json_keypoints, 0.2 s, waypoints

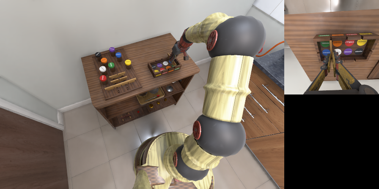R 716 -52 845, 31 11 -94, -36 93 0, 5. Camera 42 189 1536, 47 -1 -88, -2 -100 0
{"arm": {"points": [678.7, -65.7, 957.8, 720.5, -63.6, 844.7, 711.6, -40.4, 844.5]}}

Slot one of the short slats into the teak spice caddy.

{"arm": {"points": [678.7, -65.3, 952.6, 719.7, -61.0, 839.5, 712.5, -42.2, 839.4]}}
